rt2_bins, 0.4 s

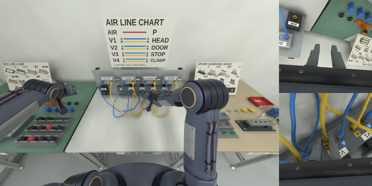R 617 -57 77, 74 33 -58, 1 87 50, 14. L 450 390 269, 69 28 -67, -38 93 0, 25. Base. Camera 56 0 626, 74 -1 -67, -1 -100 0

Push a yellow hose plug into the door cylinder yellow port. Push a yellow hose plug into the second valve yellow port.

0 134 128 128 128 128 128 255 128 128 128 128 128 128 197 128 128 128
